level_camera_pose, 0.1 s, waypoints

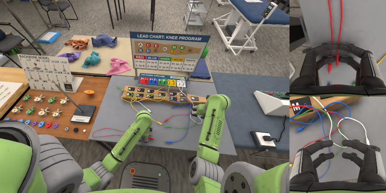R 363 702 349, 8 97 25, 96 0 -29, 19, tips 18 -18 131, 18 18 131, -18 18 130, -18 -18 131. L -5 790 238, 0 100 0, 11 0 99, 0, tips 19 6 130, 18 -6 130, -18 -10 129, -18 9 129. Base. Camera 1547, 0 82 58, 100 0 0
R591676337508597525596500471019t500500500i500500500m500500500r500500500 L499697310500600500511500599000t500500500i500500500m500500500r500500500 B500500500

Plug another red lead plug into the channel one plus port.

R591675337507597524596500472019r500500499 L499696309500600500512500599000t500482486i500527477m500526480r500476481 B500499500
